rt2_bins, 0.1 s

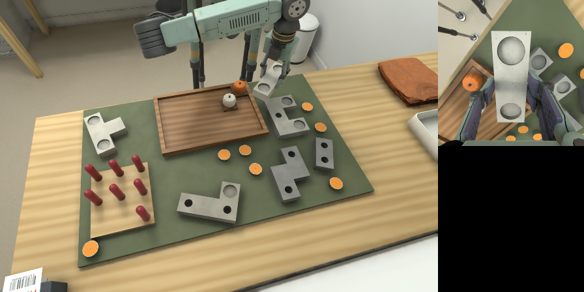R 471 162 132, 0 0 -100, 52 86 0, 53. Base. Camera 1104 -6 701, -53 0 -85, -4 100 3

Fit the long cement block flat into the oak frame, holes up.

0 136 121 128 128 128 151 168 128 128 128
